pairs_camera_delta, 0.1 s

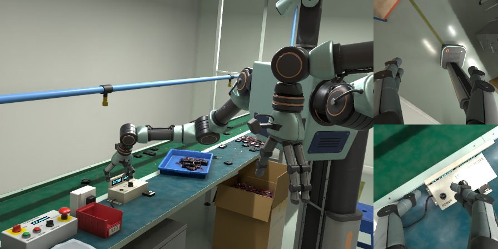R -299 229 1707, -29 80 52, 84 -5 53, 62, tips 0 -38 145, 12 36 146, -12 46 147. L 185 116 802, -7 98 20, -34 -21 92, 126, tips 0 75 145, 12 -74 147, -12 -74 147. Camera 689, 7 -98 -20

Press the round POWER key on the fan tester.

R: position x=+3 y=-21 z=-5 rotation rx=-0.1 ry=+0.0 rz=+0.0 grip=-2 thumb thumb_x=+0 thumb_y=-1 thumb_z=+0 index index_x=+0 index_y=+2 index_z=+0 middle middle_x=+0 middle_y=-8 middle_z=-1 | L: position x=+2 y=+0 z=+0 rotation rx=+0.1 ry=+0.0 rz=+0.1
